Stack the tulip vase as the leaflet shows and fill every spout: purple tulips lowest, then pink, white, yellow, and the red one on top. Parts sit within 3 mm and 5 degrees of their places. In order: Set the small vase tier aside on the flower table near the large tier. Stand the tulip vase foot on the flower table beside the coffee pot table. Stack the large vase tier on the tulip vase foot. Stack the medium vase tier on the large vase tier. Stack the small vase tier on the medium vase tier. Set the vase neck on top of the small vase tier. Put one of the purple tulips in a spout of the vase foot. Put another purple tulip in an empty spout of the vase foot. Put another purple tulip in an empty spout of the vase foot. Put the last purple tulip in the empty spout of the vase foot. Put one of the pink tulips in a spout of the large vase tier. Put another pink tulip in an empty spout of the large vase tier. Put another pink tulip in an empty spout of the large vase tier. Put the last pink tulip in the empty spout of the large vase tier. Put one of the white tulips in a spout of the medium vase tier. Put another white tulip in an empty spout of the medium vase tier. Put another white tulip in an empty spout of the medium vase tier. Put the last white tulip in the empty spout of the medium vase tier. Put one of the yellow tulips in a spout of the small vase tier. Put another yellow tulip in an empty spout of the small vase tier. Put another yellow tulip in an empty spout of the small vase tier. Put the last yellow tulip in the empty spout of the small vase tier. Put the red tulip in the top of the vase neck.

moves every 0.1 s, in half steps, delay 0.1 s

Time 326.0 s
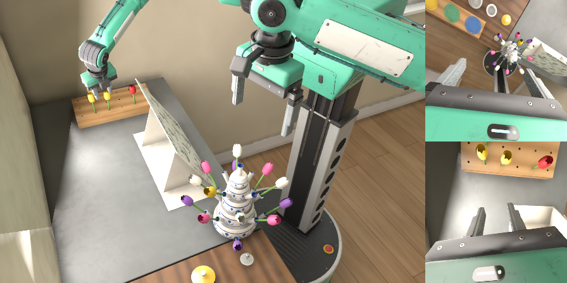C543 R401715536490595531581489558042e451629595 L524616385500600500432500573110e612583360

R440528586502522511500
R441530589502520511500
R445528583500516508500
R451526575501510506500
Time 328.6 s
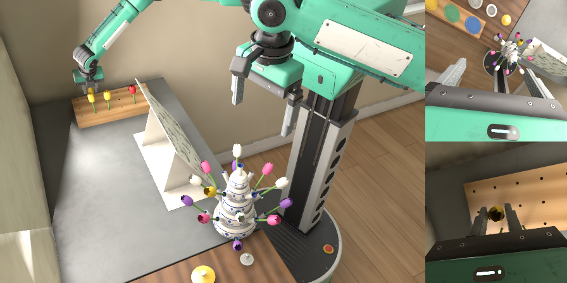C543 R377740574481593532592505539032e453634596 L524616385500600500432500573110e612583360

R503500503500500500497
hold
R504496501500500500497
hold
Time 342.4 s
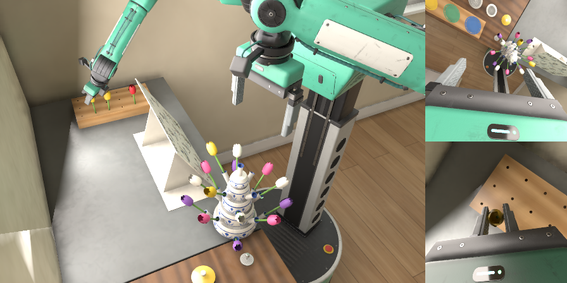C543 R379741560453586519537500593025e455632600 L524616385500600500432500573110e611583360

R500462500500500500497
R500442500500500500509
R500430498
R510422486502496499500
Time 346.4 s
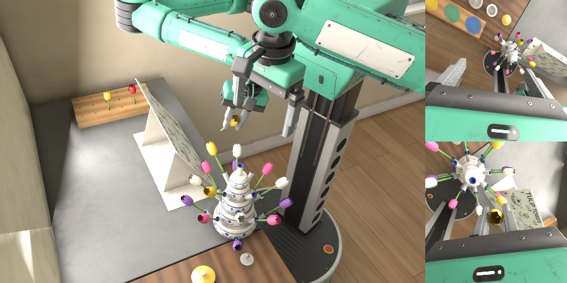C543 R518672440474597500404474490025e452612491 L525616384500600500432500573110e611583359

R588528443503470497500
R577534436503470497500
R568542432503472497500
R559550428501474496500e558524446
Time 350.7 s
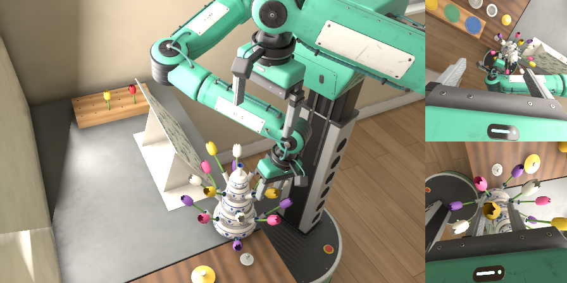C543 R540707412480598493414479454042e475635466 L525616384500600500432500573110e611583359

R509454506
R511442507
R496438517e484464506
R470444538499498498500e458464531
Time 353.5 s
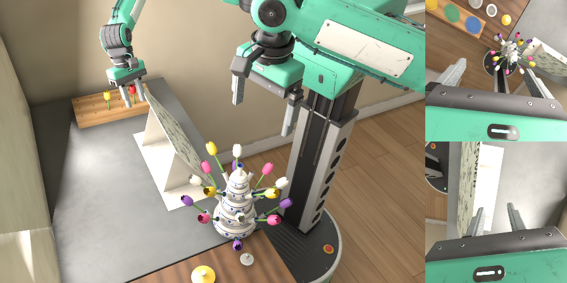C543 R440693494520595477429498430042e451622595 L524616385500600500432500573110e611583359

R434522577495494495500
R438528577495492495500
R443532581495492495500
R447534584495494495500
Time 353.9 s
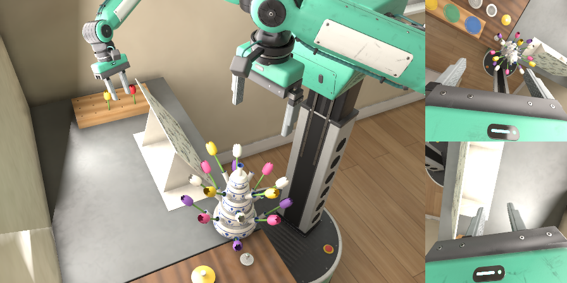C543 R425698511526593474432499426042e456622603 L524616385500600500432500573110e611583359

R449536582495494495500
R449538582495494495500
R451540583495494495500
R453542583495494495500
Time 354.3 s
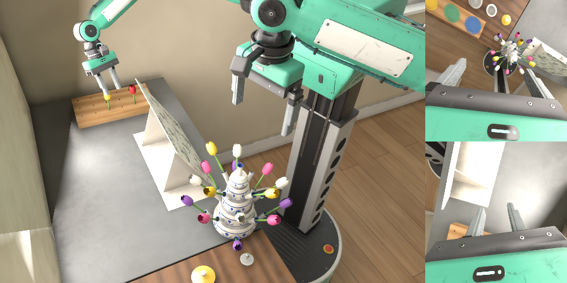C543 R414707529532591472436499423042e458623606 L524616385500600500432500573110e611583359

R455542584497496497500
R455542584497496497500
R455544584497496497500e478512472
R455544584497496497500e477516466
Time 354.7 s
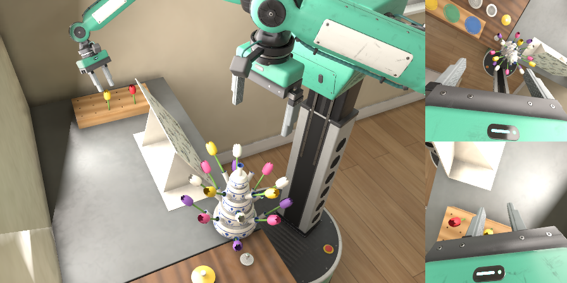C543 R403716547537588470438499421042e457625605 L524616385500600500432500573110e612583359

R456540578498496500500
R464540572
R472532557500500500500
R480522540
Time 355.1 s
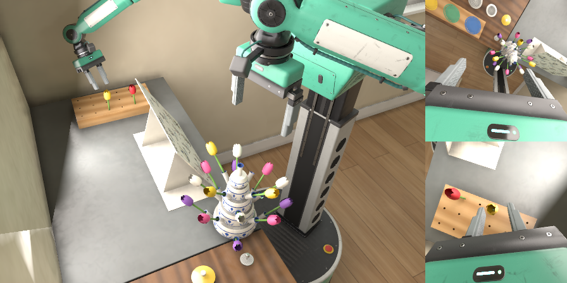C543 R394725563538587469440498420042e453630598 L524616385500600500432500573110e612584359

R490510524
R498502510
hold
hold
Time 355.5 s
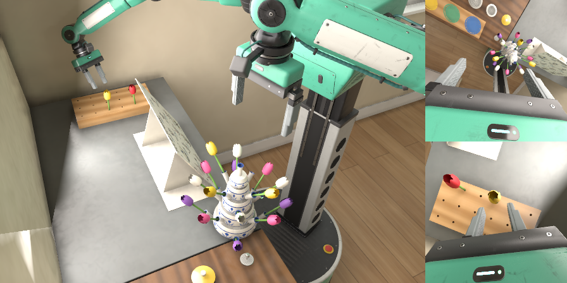C543 R391728567538587469440498420042e451633594 L524616385500600500432500573110e612584359

hold
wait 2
R505496497
R507496496
hold
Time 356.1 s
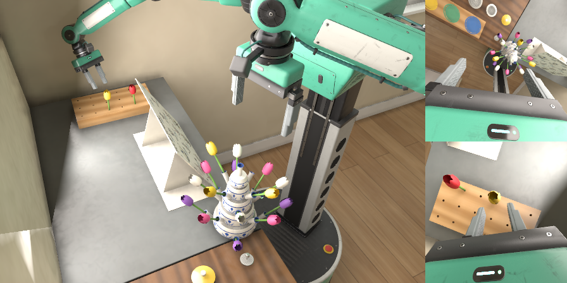C543 R392728567538587469440498420042e451633594 L524616385500600500432500573110e612584359

hold
R514508495500500498500
R524522487500500498497
R527532484500500498500
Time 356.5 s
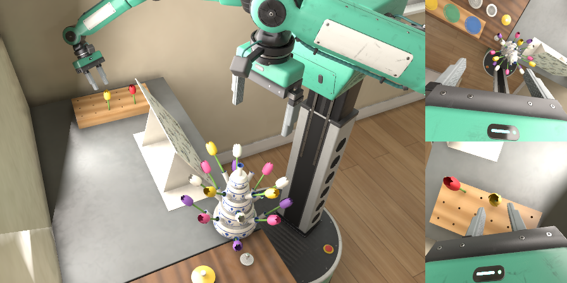C543 R393729566539587469440499420042e452633595 L524616385500600500432500573110e612584359

R527536484500500498496
R522536485
R519532488502500500497
R515526489
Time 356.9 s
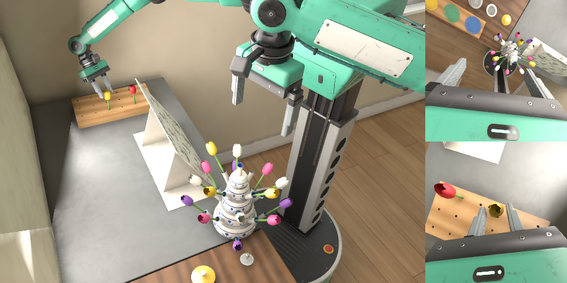C543 R398738563540586470440500420034e452636594 L524616385500600500432500573110e612584359

R514520491500498500497
hold
R504500499500500500497
hold
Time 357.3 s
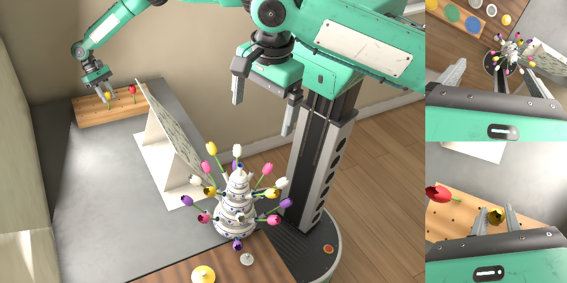C543 R400741562540587470440500420028e452638593 L524616385500600500432500573110e612584359

R502498500500500502497
hold
hold
hold
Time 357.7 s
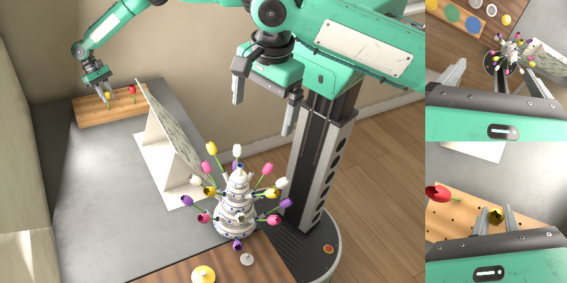C543 R400741562540587470440500420026e452638593 L524616385500600500432500573110e612583359

R504494499
R504480499
R504460499e500476510
R507440498500500500497
R508428494500500500496
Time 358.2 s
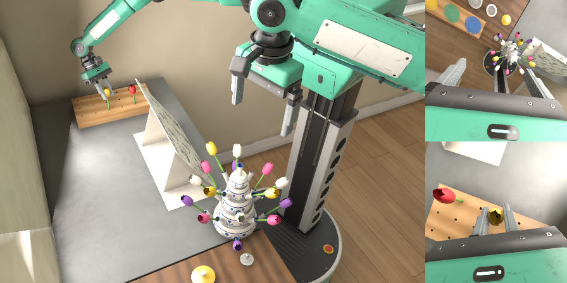C543 R400736561540587470440500420025e452635595 L524616385500600500432500573110e612583359

R518424476500498502509
R528428453497494503497
R539436431496488507509
R547448417496484509500
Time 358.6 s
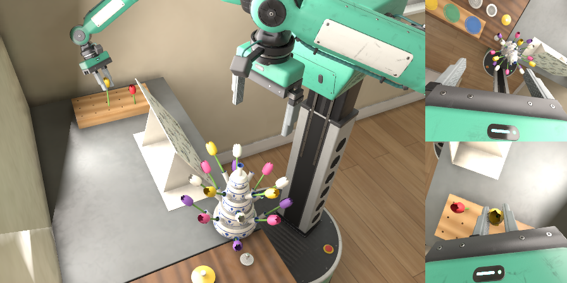C543 R404721555539587471443498418024e456627603 L524616385500600500432500573110e612584359

R551456409497484512500
R551460408497484512500
R551460408495482511500
R551462408495482511500
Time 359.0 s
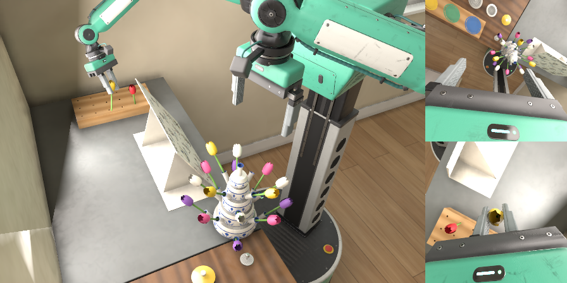C543 R414713536534590473454492412024e459624607 L524616385500600500432500573110e611584359

R553464408497482512500
R554464406497480514500
R554464406497478514500e476496472
R553464408497478514500
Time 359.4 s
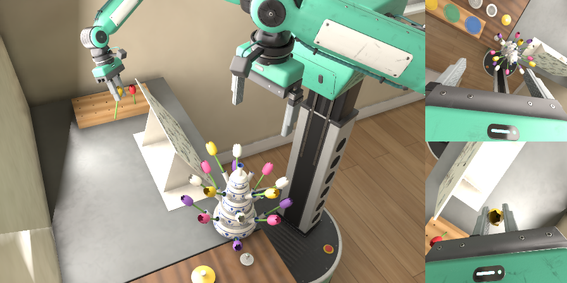C543 R425705516529593476468485406024e457624604 L524616385500600500432500573110e611583359

R553464408497478512500
R555468408497478512500
R557468409499478514500
R557468409499478514500
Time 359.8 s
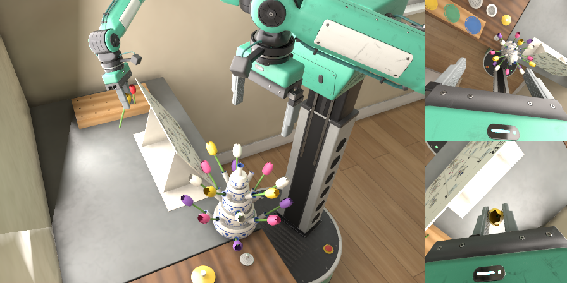C543 R436698496524595478485482403024e451624596 L524616385500600500432500573110e611583359

R557468409499478512500e462500427
R559470411499476512500e462492419
R559470411499476512500
R561470412499476512500
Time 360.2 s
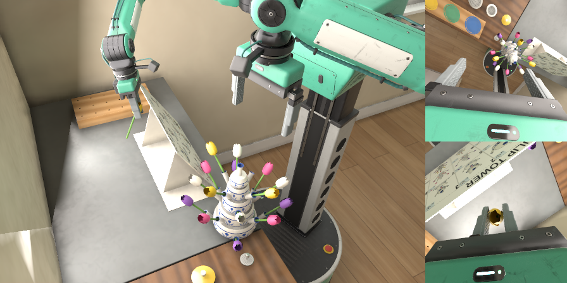C543 R447692477518597482504480402024e444624581 L524616385500600500432500573110e611583360

R564470413501476513500
R566472415501476515500
R571472421501476515500e482486389
R579474429501474513500e488480390
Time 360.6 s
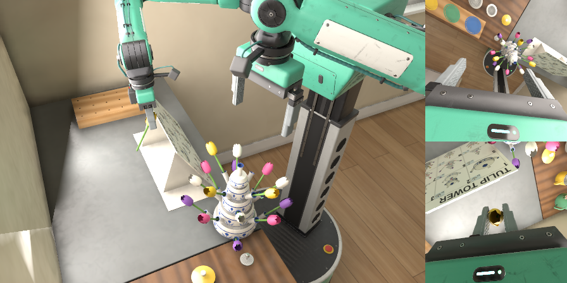C543 R461686458511598485523482404024e438623561 L524616385500600500432500573110e611583359

R589478439501474513500 Le498498501
R598482454503474513500
R604486472503474511500
R608492487504476509500
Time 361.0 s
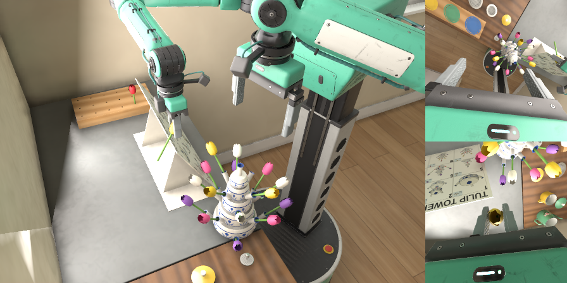C543 R480682446504599488543487411024e437618538 L524616385500600500432500573110e612583360

R609498500504478509500
R611504510504480509500
R610510521502482507500
R607514526502482507500
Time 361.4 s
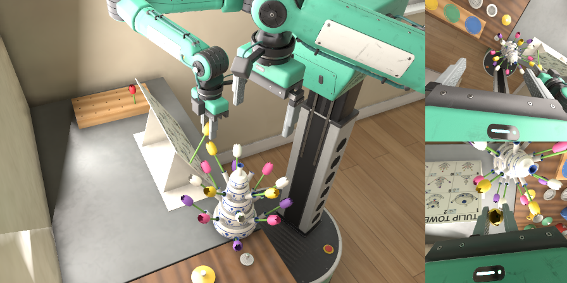C543 R503682446499600491557493418024e439617520 L524616385500600500432500573110e612583360

R606520530504484507500
R605524532505486505500
R604528529503488503500
R601530527503490503500
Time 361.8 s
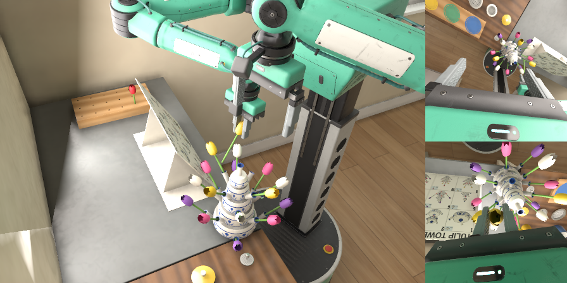C543 R526687452495600493566498425024e446620501 L525616384500600500432500573110e612583360

R594530521501494502500
R583528514
R562522509500498500500
R542516506
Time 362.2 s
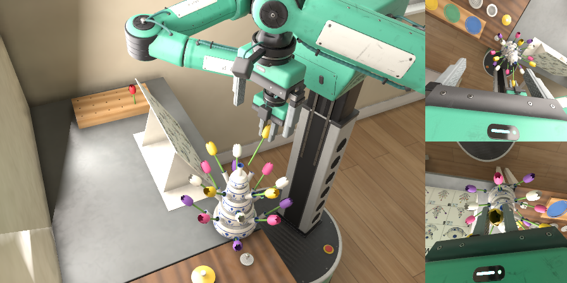C543 R545694455494600494569500428024e458627483 L525616384500600500432500573110e612583360

R519508505
hold
hold
R501498504
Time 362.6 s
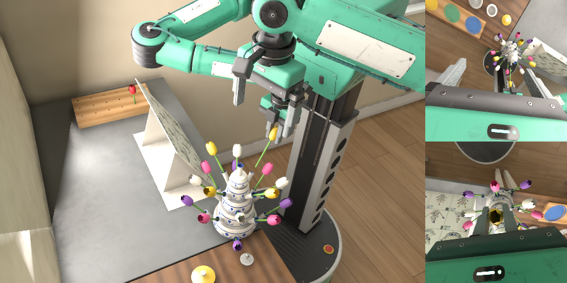C543 R549695455494600494569500428024e462629478 L525616384500600500432500573110e612583360

R501500502
R498508500
R492518498502502499500
R487522495
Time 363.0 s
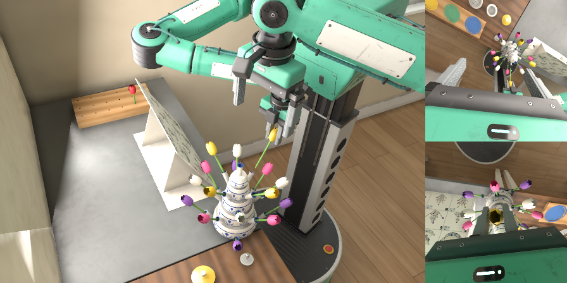C543 R548697455494600494569500428024e462630478 L525616384500600500432500573110e612583360

R485522492
R488520491
R490520491
R488520491
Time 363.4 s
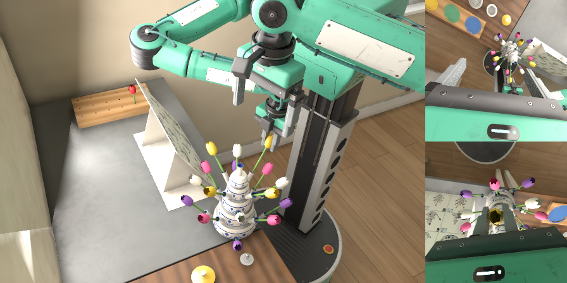C543 R545702453495600495569500428024e460632480 L525616384500600500432500573110e612583360

R488520491
R487520493
R489518493
R493510496
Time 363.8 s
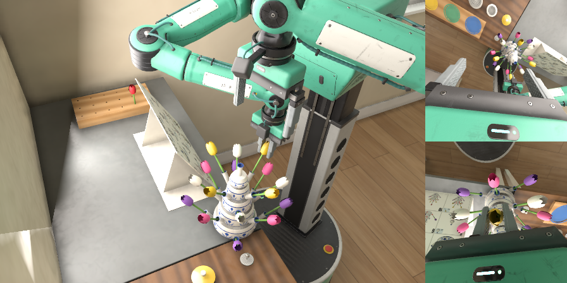C543 R543706451495600495569500428024e459634482 L525616384500600500432500573110e612583360

R498502500
hold
hold
R500500502500500500518
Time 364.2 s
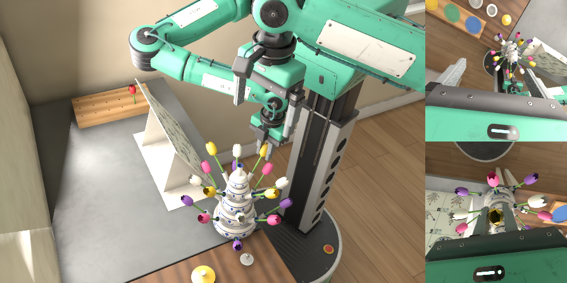C543 R542707450495600495569500428024e459635482 L525616384500600500432500573110e612583360

hold
hold
hold
R501496504
R503482505 L501498504
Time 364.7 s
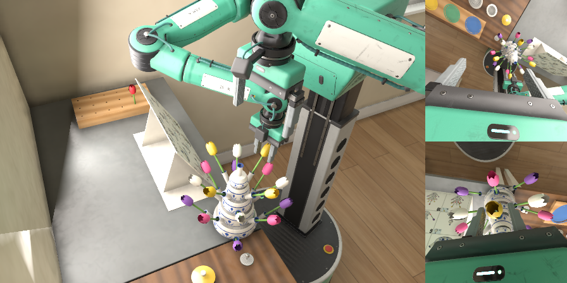C543 R542707450495600495569500428042e459635482 L525616384500600500432500573110e612583360

R503464505
R503446505
R497438505
R468442505502502499500
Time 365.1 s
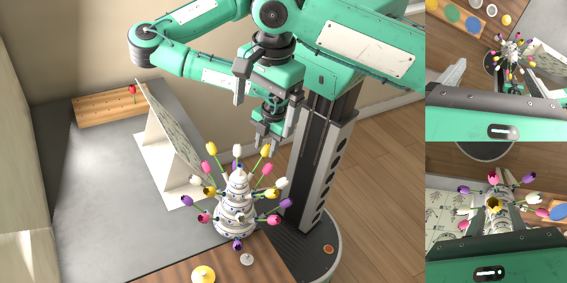C543 R543701450495600495569500428042e459631482 L525616384500600500432500573110e612583360

R437452503503504495500
R412470505504504493500
R398488512504506493500e439480607
R395498524504506493500
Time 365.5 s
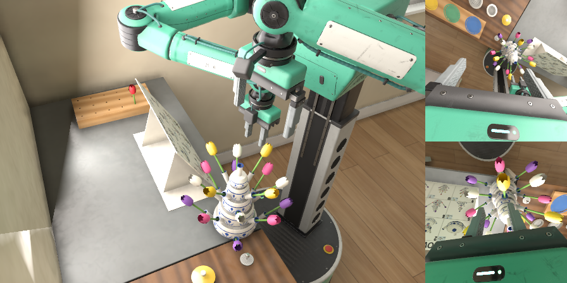C543 R531691450498600497567500426042e450624494 L525616384500600500432500573110e612583360

R399498533504506493500
R405500543504506493500
R407500551506506493500
R411502561506508493500
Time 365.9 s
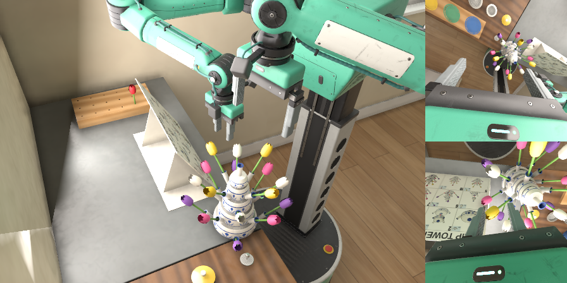C543 R509690456503600500564498423042e440622519 L524616384500600500432500573110e612583360

R416504568506508493500e489496621
R422506574506506493500e495492620
R427506579506506493500
R433508582506508493500
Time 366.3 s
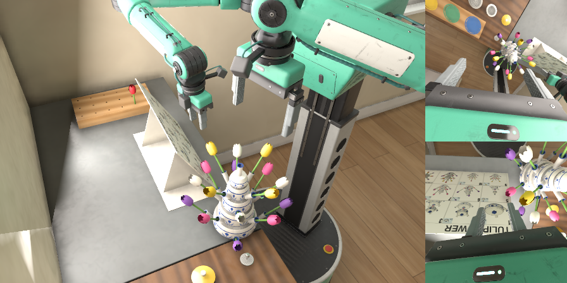C543 R490692470509599505560498420042e437621546 L524616385500600500432500573110e612583360

R438506586506508493500
R443508589508506494500
R447508592508506494500e530496604
R450506595508506494500e536492597
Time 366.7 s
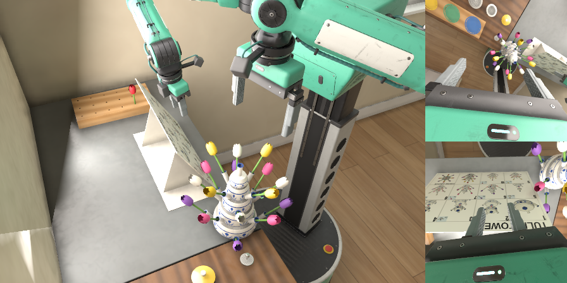C543 R476693488515598508555498417042e440622571 L524616385500600500432500573110e612583360

R454506598508506494500
R457506599506506493500
R459506599506506493500
R459506599507506496500
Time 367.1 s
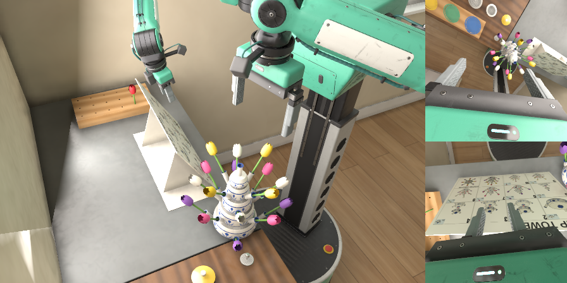C543 R465695509521597512551500414042e450621594 L524616385500600500432500573110e612583360

R459506599507506496500
R459508599508506494500
R459510599508506494500
R458512597507506496500
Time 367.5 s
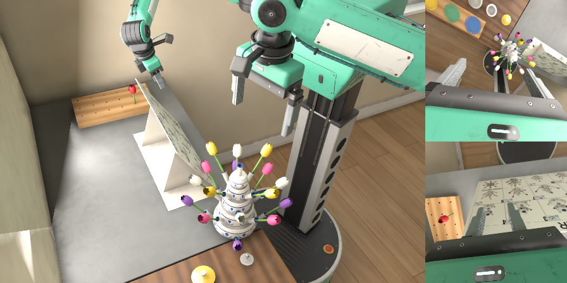C543 R456697531526595516547501412042e462620610 L524616385500600500432500573110e612583360

R454516596507506496500
R451522591505504495500
R447530584505504495500
R441542574507504496500
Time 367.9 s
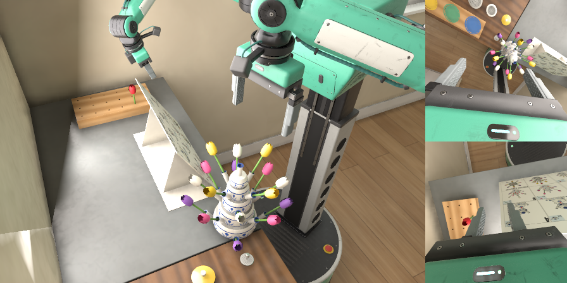C543 R445701551531593519544503410042e471619619 L524616385500600500432500573110e612583360

R437552565507504498500
R434560550507504498500
R435566540505504497500
R440568527
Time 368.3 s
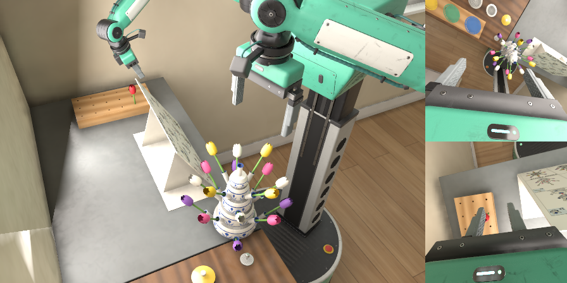C543 R432712566536591522541506409042e468620616 L524616385500600500432500573110e612583360

R451562517502502500500
R465546508501500502500e462510462
R478530505
R490512500
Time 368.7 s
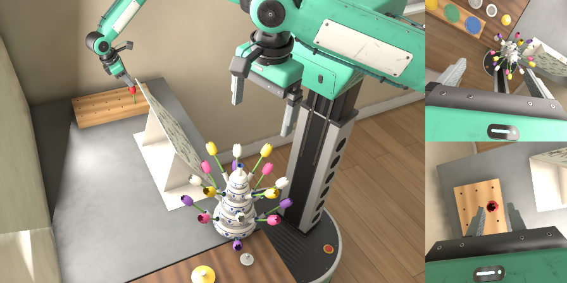C543 R420725570537590523540507408042e460623608 L524616385500600500432500573110e612583360

R500504500
hold
hold
R506512508
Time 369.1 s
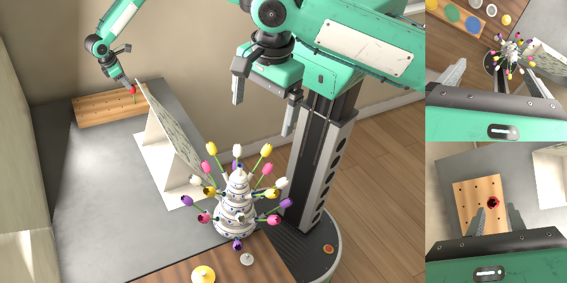C543 R419727570536590523540507409042e458623606 L524616385500600500432500573110e612583360

R509526514498500500497
R514536518
R517540514498500500496
R518536511
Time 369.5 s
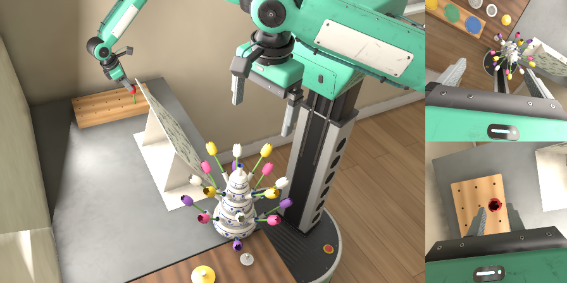C543 R420733573537590522540506409039e458624605 L524616385500600500432500573110e612583360

R517530508500500502497
R513524505
R513520505500500500497
R507512504
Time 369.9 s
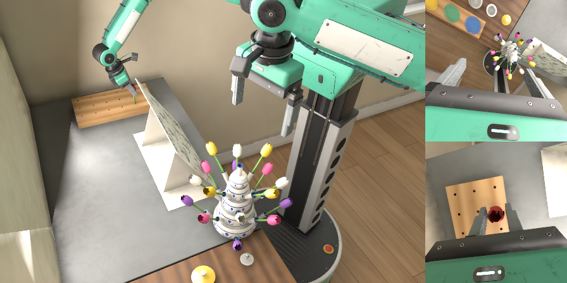C543 R423740575536591522540506409034e457626604 L524616385500600500432500573110e612583360

R503502503500500500497
hold
R504496499500500502497
hold
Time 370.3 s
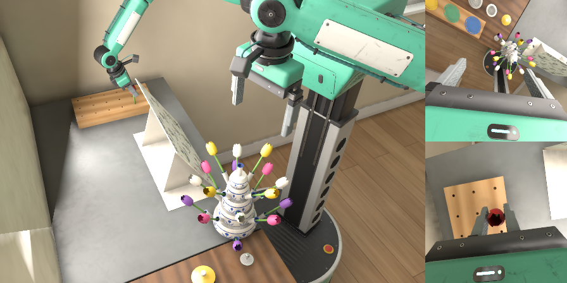C543 R423742575537590522540505409028e457626604 L524616385500600500432500573110e612583360

hold
R502498500
R502496500
R502480499
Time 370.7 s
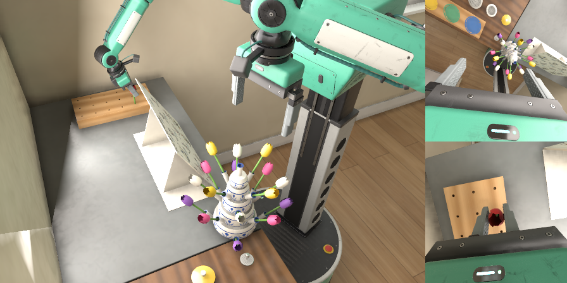C543 R424742575536591521540506409026e457626604 L524616385500600500432500573110e612583360

R502462499
R503444497500500500497
R505432495500500500496
R517422490500500500509
